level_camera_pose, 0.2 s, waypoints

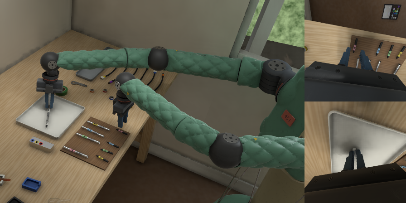R -279 1049 1238, 4 97 -25, 99 0 14, 9. L 61 1006 1145, 8 100 -4, -42 0 -91, 30. Camera 1852, 12 60 79, 98 -19 0
R430762560504597475599500514009 L515751536508600496458500409030

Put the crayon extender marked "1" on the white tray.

R430762560504597475599500514029
